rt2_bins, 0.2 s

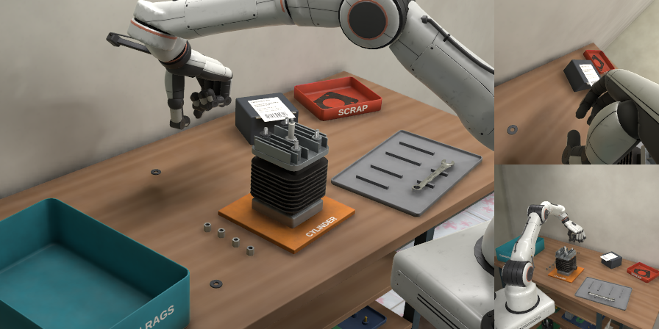R 712 291 142, -1 -2 -100, 48 -88 1, 12, tips 24 43 155, 25 91 157, 9 62 105, -14 57 93, -30 55 84. Base. Camera -661 964 904, 75 -44 -49, -49 -87 2

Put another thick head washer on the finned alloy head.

0 151 145 105 128 126 152 232 128 128 128 128 128 128 128 128 128 128 128 128 128 128 128 128 128 128
